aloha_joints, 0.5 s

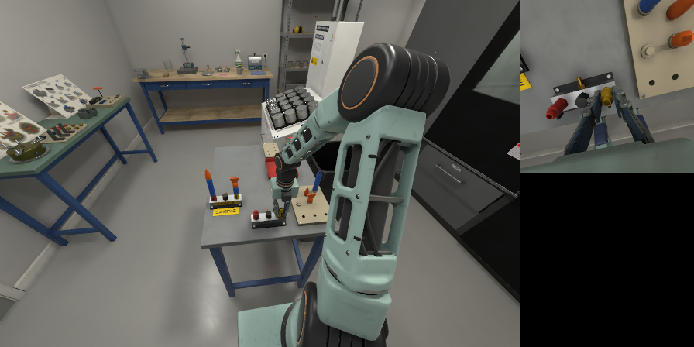R joints 25 30 25 121 -23 34 -162, 439 -26 37, 0 0 -100, -2 -100 0, 24. Torso joints 400. Base. Camera 3 124 663, 74 -10 -67, -14 -99 0
[0.434, 0.522, 0.437, 2.107, -0.396, 0.591, -2.835, 0.17, 0.400, 0.000, 0.000, 0.000]

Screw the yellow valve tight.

[0.307, 0.502, 0.282, 2.105, -0.255, 0.569, -2.302, 0.00, 0.399, 0.000, 0.000, 0.000]
